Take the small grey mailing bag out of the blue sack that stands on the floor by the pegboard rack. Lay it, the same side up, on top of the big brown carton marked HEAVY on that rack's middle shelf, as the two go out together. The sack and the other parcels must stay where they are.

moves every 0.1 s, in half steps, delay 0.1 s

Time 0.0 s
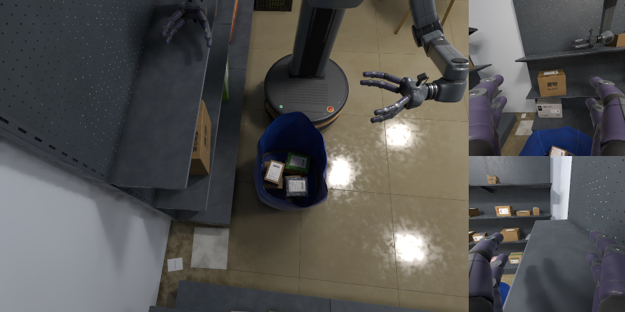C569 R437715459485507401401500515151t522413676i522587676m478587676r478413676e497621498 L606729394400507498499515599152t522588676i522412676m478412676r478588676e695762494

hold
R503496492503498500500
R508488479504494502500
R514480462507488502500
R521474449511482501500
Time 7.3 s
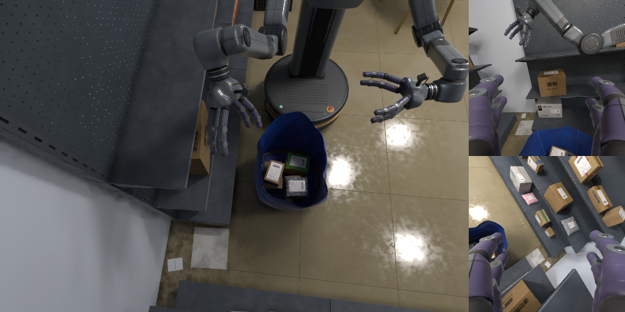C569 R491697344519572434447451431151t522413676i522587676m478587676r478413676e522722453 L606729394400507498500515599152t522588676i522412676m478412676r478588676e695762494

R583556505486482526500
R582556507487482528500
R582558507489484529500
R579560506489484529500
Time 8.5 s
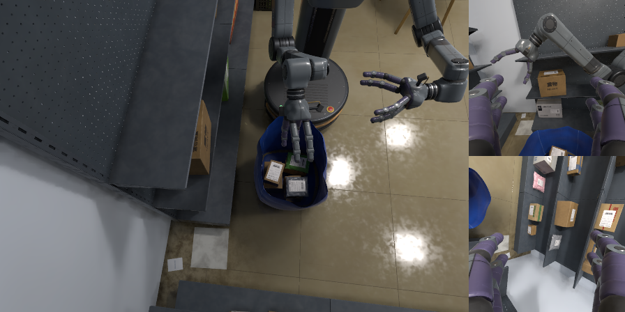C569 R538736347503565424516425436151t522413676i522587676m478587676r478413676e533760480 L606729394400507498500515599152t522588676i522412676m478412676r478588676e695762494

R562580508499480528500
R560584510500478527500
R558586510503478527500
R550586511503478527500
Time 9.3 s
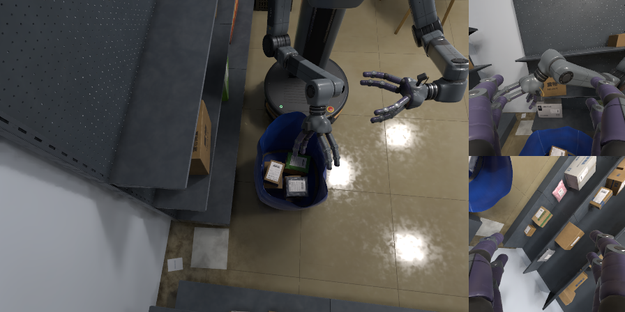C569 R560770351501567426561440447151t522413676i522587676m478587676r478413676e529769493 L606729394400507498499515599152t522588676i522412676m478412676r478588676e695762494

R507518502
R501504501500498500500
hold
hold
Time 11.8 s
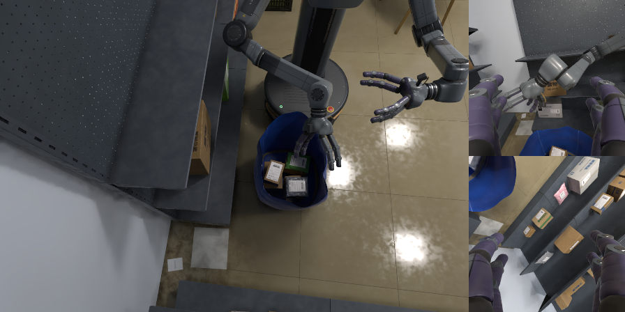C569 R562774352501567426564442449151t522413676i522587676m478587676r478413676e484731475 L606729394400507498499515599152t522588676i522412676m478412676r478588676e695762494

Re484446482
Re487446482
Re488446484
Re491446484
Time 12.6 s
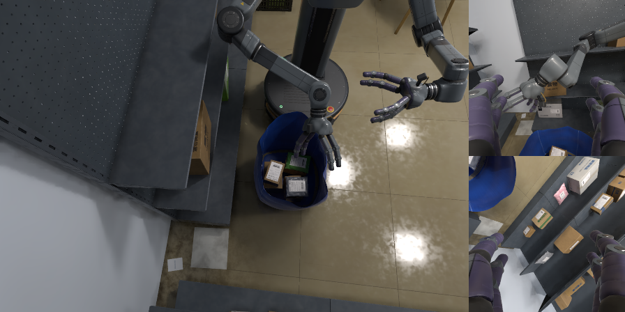C569 R562774352501567426564442449151t522413676i522587676m478587676r478413676e480708468 L606729394400507498499515599152t522588676i522412676m478412676r478588676e695762494

Re505442485
Re505456490
hold
hold
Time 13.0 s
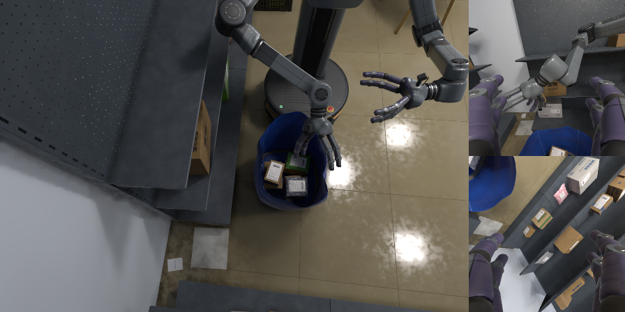C569 R562774352502567426564442449151t522413676i522587676m478587676r478413676e481699466 L606729394400507498499515599152t522588676i522412676m478412676r478588676e695761494

hold
hold
hold
R500502500e501498499 L500502500e501508499
R500508500e501504499 L500508500e501514499
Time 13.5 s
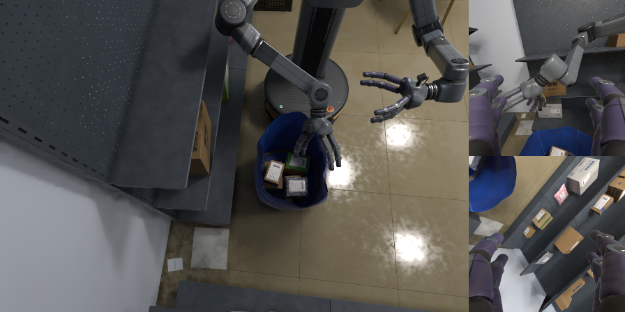C569 R562774352502568426564442449151t522413676i522587676m478587676r478413676e481699466 L606729394400507498499515599152t522588676i522412676m478412676r478588676e695761494

R500518500e500516500 L500516500e500520500
R500524500e500524500 L500524500e500526500
R500532500e500534500 L500534500e500534500
R500540500e500540500 L500540500e500540500
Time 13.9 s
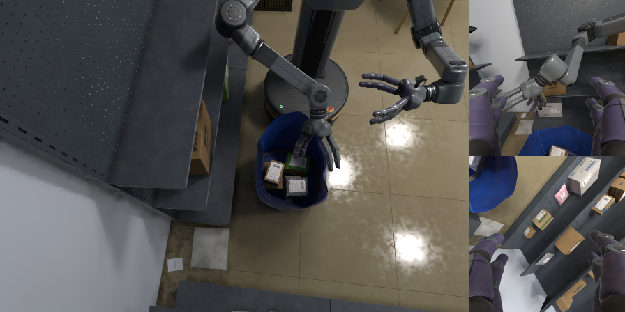C569 R562778352502568426564442449151t522413676i522587676m478587676r478413676e481704466 L606734394400507498499515599152t522588676i522412676m478412676r478588676e695767494

R500546500e500544500 L500546500e499542501
R500552500e500548500 L500552500e498544504
R500550500e500546500 L500548500e500542503
R500542500e500542500 L499542501e500542500
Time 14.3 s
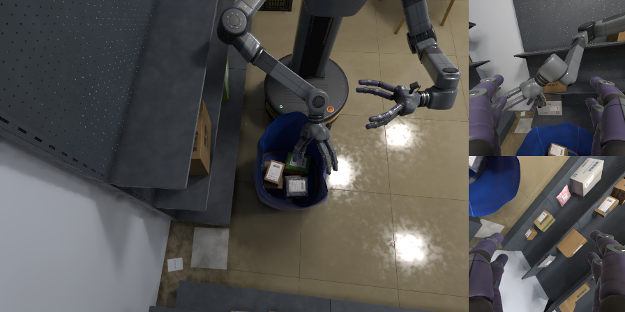C569 R562789352502568426564443449151t522413676i522587676m478587676r478413676e481714466 L606744394400507498499515599152t522588676i522412676m478412676r478588676e695777495

R500540500e500542500 L499542501e500542500
R500542500e500542500 L501542501e500542500
R499542501e500542500 L500542500e500542500
R500538500e499540501 L500540500e500542500
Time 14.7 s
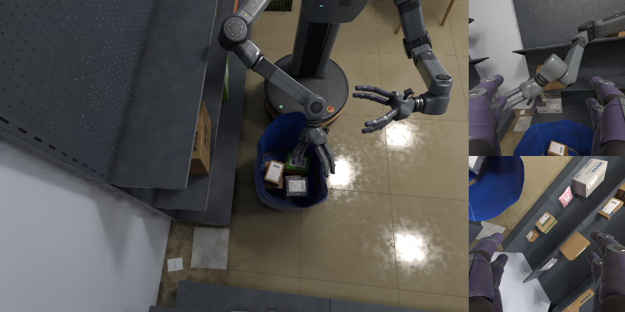C569 R562799352502568426564442449151t522413676i522587676m478587676r478413676e481723466 L607753394400507498499515599152t522588676i522412676m478412676r478588676e695786495

R500540500e500542500 L500540500e500542500
R500540500e500542500 L500538500e500540500
R500538500e500540500 L500538500e500540500
R500540500e500540500 L500542500e500540500
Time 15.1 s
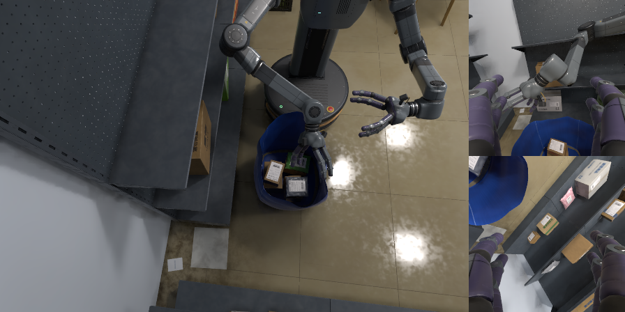C569 R562806352502568426564442449151t522413676i522587676m478587676r478413676e481730466 L606761394400507498499515599152t522588676i522412676m478412676r478588676e695793495

R500542500e500540500 L500542500e500540500
R500540500e500540500 L500538500e500540500
R500536500e499538501 L500536500e500540500
R500536503e499538501 L499538501e500540500
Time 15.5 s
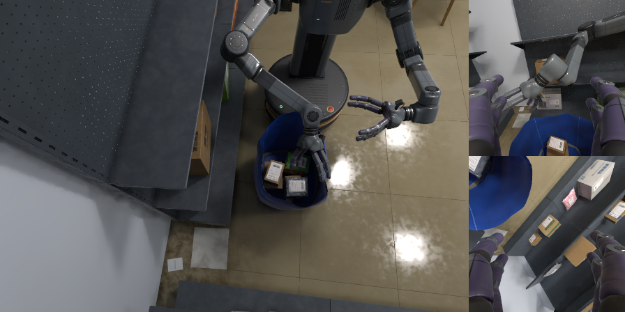C569 R562816351502568426564442449151t522413676i522587676m478587676r478413676e481741466 L606771394400507498499515599152t522588676i522412676m478412676r478588676e695804495

R499540501e500540500 L499542501e501540501
R500542500e500542500 L501540501e501540501
R500540500e500540500 L501538499e500540500
R500538500e500540500 L500540500e500540500
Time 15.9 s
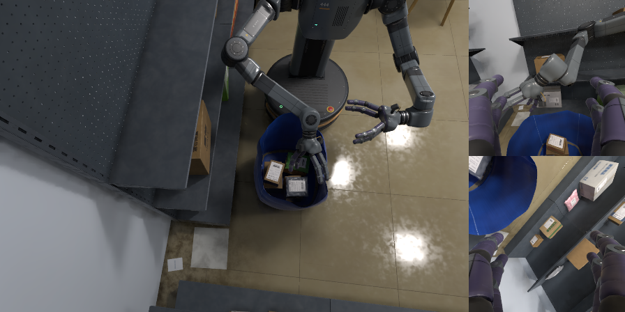C569 R562825352502568426564442449151t522413676i522587676m478587676r478413676e481750466 L607780394400507498499515599152t522588676i522412676m478412676r478588676e695813495

R500540500e500540500 L499542501e500540500
R500542500e500542500 L500540500e500540500
R500540500e500540500 L500540500e500540500
R500538500e500538500 L500538500e500540500
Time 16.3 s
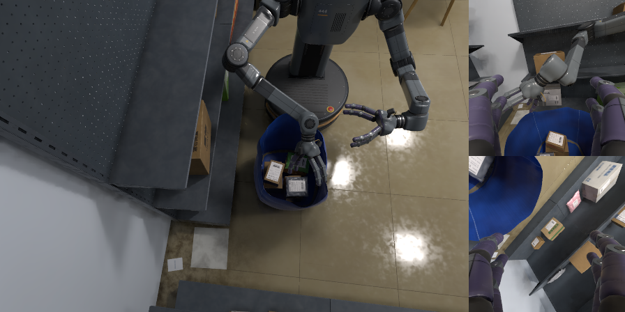C569 R562833352502568426564442449151t522413676i522587676m478587676r478413676e481757466 L606788394400507498499515599152t522588676i522412676m478412676r478588676e695819495

R500536500e500538500 L500536500e500540500
R500540500e500540500 L500538500e500540500
R500540500e500540500 L500540500e500540500
R501540501e500540500 L500540500e500540500
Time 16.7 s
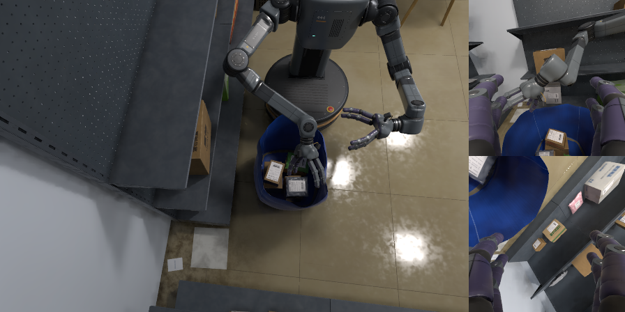C569 R562843352502568426564442449151t522413676i522587676m478587676r478413676e481767466 L606797394400507498499515599152t522588676i522412676m478412676r478588676e695830495

R501538501e500540500 L500540500e500540500
R500536500e500538500 L500536500e501540499
R500530500e499536501 L500530500e503540497
R500522500e499528501 L501522501e502532496
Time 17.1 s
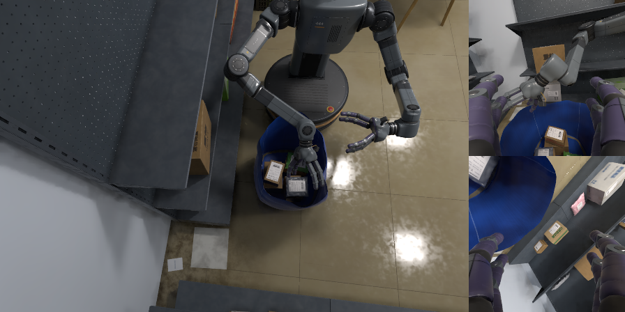C569 R562851352502567426564442449151t522413676i522587676m478587676r478413676e481776466 L606806394400507498499515599152t522588676i522412676m478412676r478588676e695839494

R500514500e499516501 L501514501e500518500
hold
L499502501
hold
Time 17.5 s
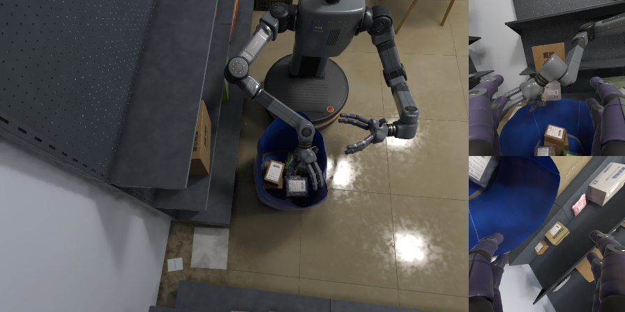C569 R562853352502567426564442449151t522413676i522587676m478587676r478413676e481778466 L606808394400507498499515599152t522588676i522412676m478412676r478588676e695841494

hold
hold
R508510509500496506500 L500500500
R519522518501492510500
R520542522499488514500
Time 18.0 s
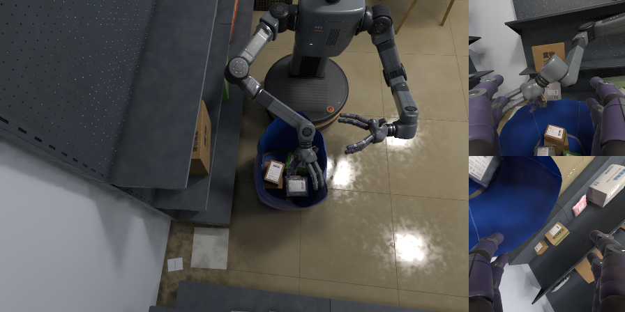C569 R563855353501568426566444450151t522413676i522587676m478587676r478413676e481778466 L606808394400507498499515599152t522588676i522412676m478412676r478588676e695841494

R515560522499486517500
R499582523500482521500e512524495
R489594524500480524500e509522498
R482598530502478526500e506524500
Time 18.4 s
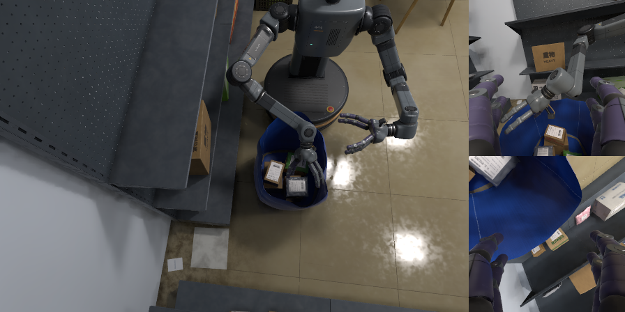C569 R564872358500568427581457460151t522413676i522587676m478587676r478413676e484783464 L606808394400507498499515599152t522588676i522412676m478412676r478588676e695841494

R483594535503476527500e503524503
R488588541502474526500
R495584545502474526500e499544511
R502582550502476526500e504552513
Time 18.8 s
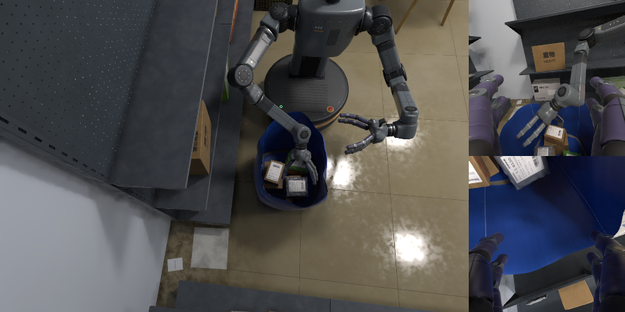C569 R562892367500569428594475477151t522413676i522587676m478587676r478413676e485790465 L606808394400507498499515599152t522588676i522412676m478412676r478588676e695841494

R505584550502476526500e508558515
R512590546502476526500
R515594540500478521500e524560508
R514588528499484517500e525564512
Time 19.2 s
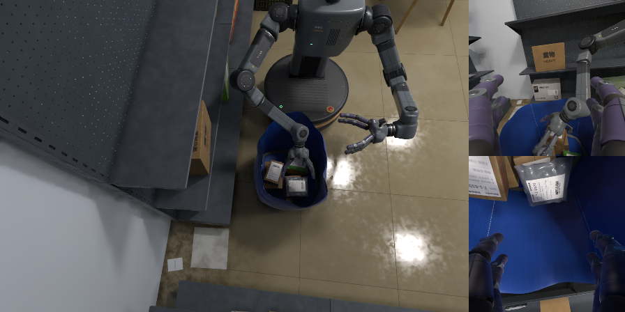C569 R564911377500570428600494494151t522413676i522587676m478587676r478413676e488802467 L606808394400507498499515599152t522588676i522412676m478412676r478588676e695841494

R509580516499490511500
R507566505500494506500
R504554499500496503500
R502542496501498501500
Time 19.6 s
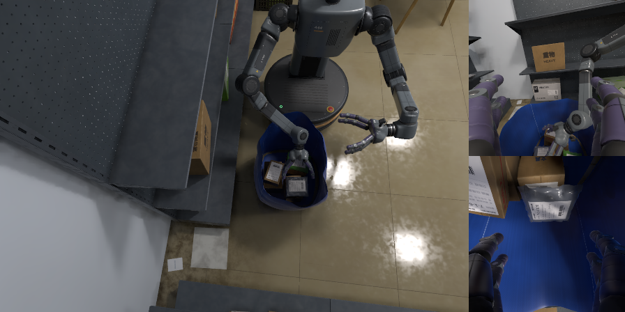C569 R566925379500570428600500499151t522413676i522587676m478587676r478413676e493811469 L606808394400507498499515599152t522588676i522412676m478412676r478588676e695841494

R502530496
hold
R500504500
hold
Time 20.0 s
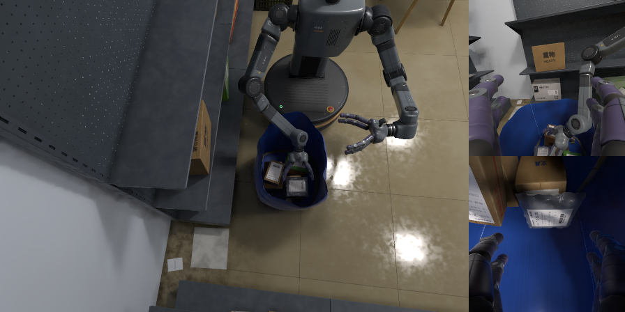C569 R566930378500570429600500500151t522413676i522587676m478587676r478413676e497815469 L606808394400507498499515599152t522588676i522412676m478412676r478588676e695841494

hold
R502508490
R504520480503500500500
R507532472506502500500
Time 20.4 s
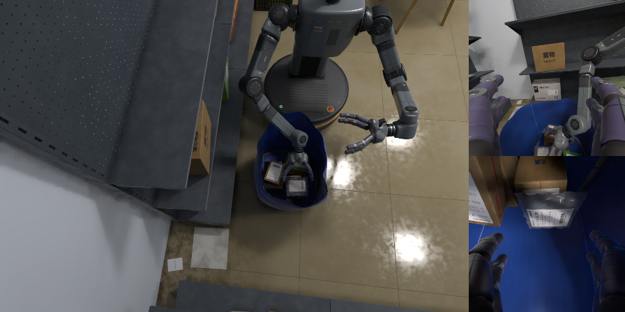C569 R566932376500570429600500500151t522413676i522587676m478587676r478413676e498815469 L606808394400507498499515599152t522588676i522412676m478412676r478588676e695841494

R507540464506502500500e552516488
R507548464506502500500
R506548465506502500500
R504544475
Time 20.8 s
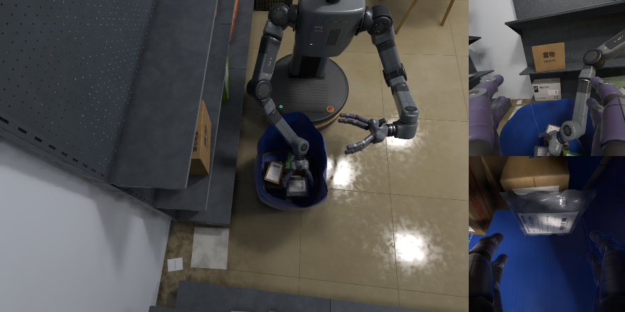C569 R568943368499574432600500498151t522413676i522587676m478587676r478413676e512821467 L606808394400507498499515599152t522588676i522412676m478412676r478588676e695841494

R501538480
R501532486
R502524490
R502518496e518518514
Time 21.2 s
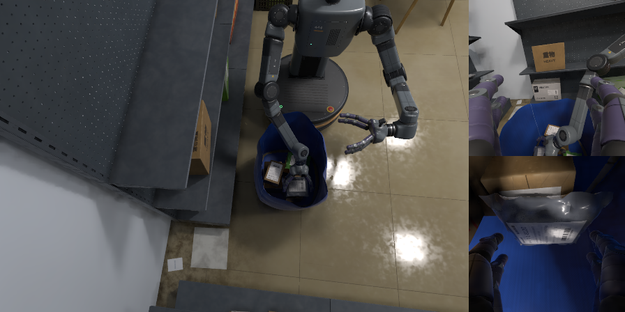C569 R568950364499574433600500498151t522413676i522587676m478587676r478413676e520827469 L606808394400507498499515599152t522588676i522412676m478412676r478588676e695841494

R497510497e508516512
Re502508509
R500500500500500500500
hold
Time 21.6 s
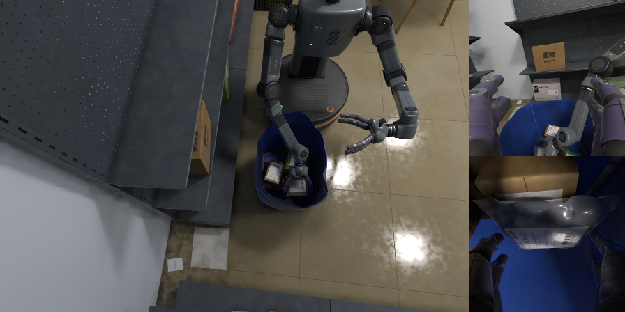C569 R568951364498574433600500498151t522413676i522587676m478587676r478413676e521829471 L606808394400507498499515599152t522588676i522412676m478412676r478588676e695841494

Rt500504500i500496500m500496500r500504500
Rt500512500i500488500m500488500r500512500
hold
Rt500509500i500489500m500489500r500511500
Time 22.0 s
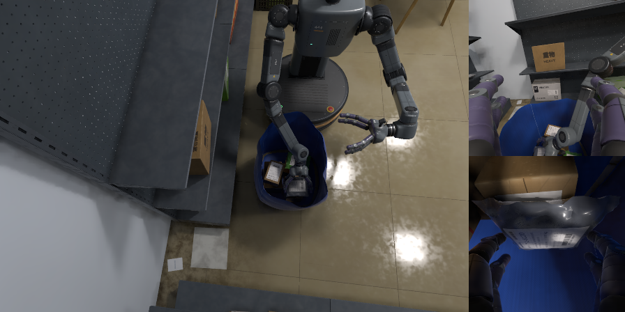C569 R568951364499574433600500498139t522421676i522579676m478579676r478421676e522829471 L606808394400507498499515599152t522588676i522412676m478412676r478588676e695841494

Rt500506500i500489500m500489500r500511500
Rt500506500i500488500m500489500r500511500
Rt500507500i500488500m500489500r500511500
Rt500509500i500495500m500496500r500504500
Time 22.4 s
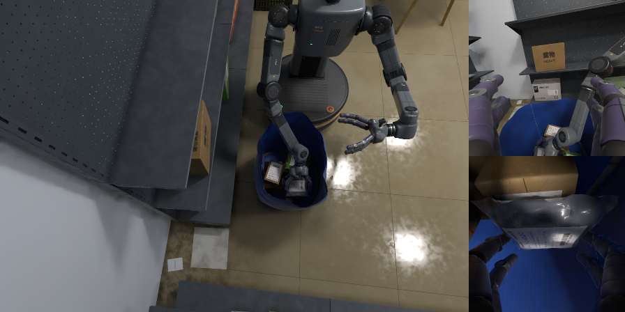C569 R568951364498574433600500498122t522428676i522569676m478564676r478436676e522829471 L606808394400507498499515599152t522588676i522412676m478412676r478588676e695841494

Rt500510500i500494500m500496499r500504499
Rt500503501i500497501m500499500r500501500
Rt500503501i500489501m500492500r500508500
Rt500509501i500481501m500485500r500515500
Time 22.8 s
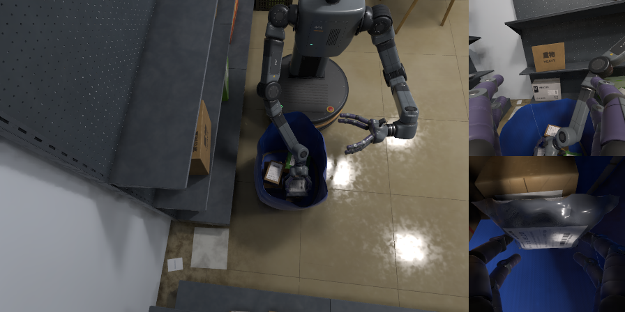C569 R568951364498574433600500498119t522430676i522568676m478560676r478440676e522829471 L606808394400507498499515599152t522588676i522412676m478412676r478588676e695841494

Rt500514500i500476500m500481499r500519499
Rt500515500i500477500m500484499r500516499
Rt500516500i500479499m500487499r500513499
Rt500516500i500480499m500490499r500510499
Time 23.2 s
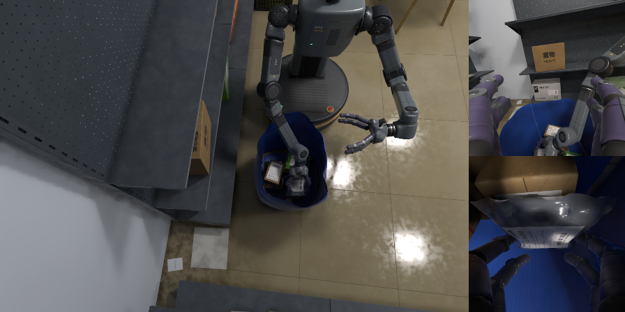C569 R568951364498574433600500498096t522439676i522554676m478540675r478460675e522829471 L606808394400507498499515599152t522588676i522412676m478412676r478588676e695841494

Rt500517500i500479498m500490499r500510499
Rt500517499i500479498m500491499r500509499
Rt500516499i500479498m500493499r500507499
Rt500516498i500479497m500494498r500506498
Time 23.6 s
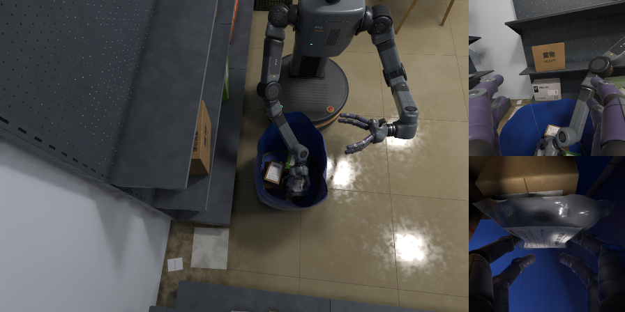C569 R568951364498574433600500498082t522446676i522548676m478530674r478470674e522829471 L606808394400507498499515599152t522588676i522412676m478412676r478588676e695841494

Rt500516499i500479497m500494499r500506499
Rt500516498i500479496m500495499r500505499
Rt500516499i500480497m500496500r500504500
Rt500516499i500480497m500496500r500503500
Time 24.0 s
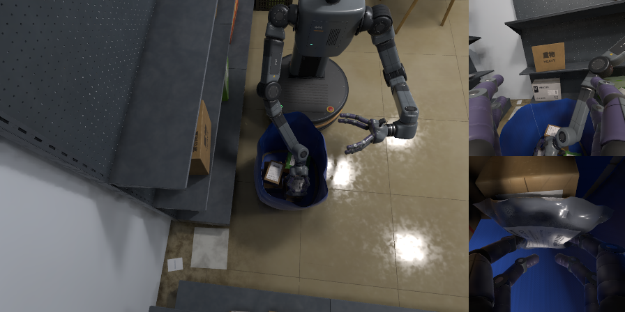C569 R568951364498574433600500498072t522451676i522543676m478523673r478477673e521829471 L606808394400507498499515599152t522588676i522412676m478412676r478588676e695841494

Ri500480497r500503500
Rt500515498i500479496m500497499r500503499
Rt501516497m500497499r500503499
Ri500480496
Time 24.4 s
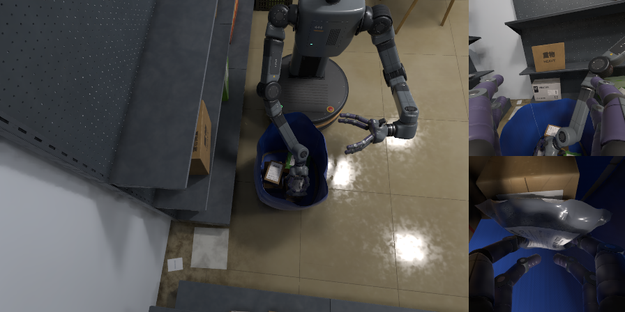C569 R568951364498574433600500498067t521454676i522540676m478520672r478480672e521829471 L606808394400507498499515599152t522588676i522412676m478412676r478588676e695841494

Ri500481497m500498500r500502500
Rt500514498i500484497m500496499r500503500
Rt499513498i500485497m500495499r500504500
Rt499513498m500494499
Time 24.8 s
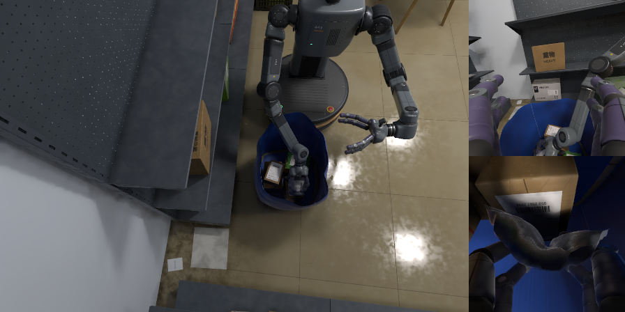C569 R568951364498574433600500498051t523460675i522530674m478520672r478482672e522829471 L606808394400507498499515599152t522588676i522412676m478412676r478588676e695841494

Rt499513498i500487497m500494499r500504499
Rt500513498i500487497m500494499r500504499
Ri500487497m500493499r500505499
Rt500512498i500487497m500493498r500505499
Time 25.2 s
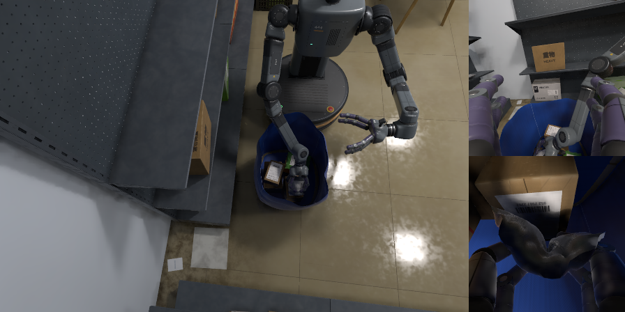C569 R568951364498574433600500498042t523465675i522526674m478518673r478484672e522829471 L606808394400507498499515599152t522588676i522412676m478412676r478588676e695841494

Rt499512498i500487497m500492498r500505499
Rm500492498r500505499
Rt499512498i500488497m500491498r500506499
Ri500488497
